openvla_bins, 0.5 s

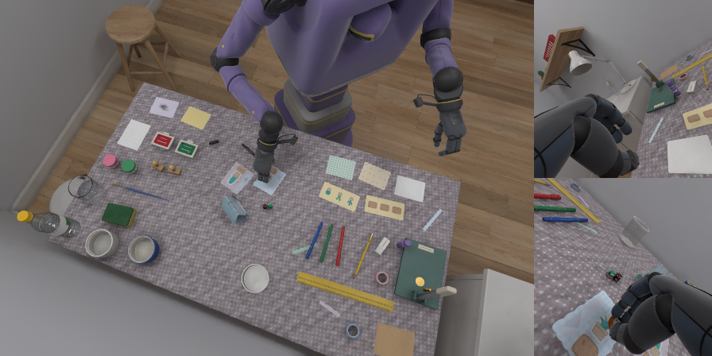R -1 -17 1024, 2 33 94, -34 89 -31, 6, tips 17 29 105, 26 50 106, 7 50 107. L 541 -95 906, 10 62 77, -24 -74 63, 22, tips 16 -21 105, 26 -58 106, 7 -58 106. Camera 1008, -1 -33 -94

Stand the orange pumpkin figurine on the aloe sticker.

129 128 129 128 128 128 0 128 128 128 128 128 128 128 128 128 128 128 128 128 128 128 67 128 128 128 128 128 128 128 128 128
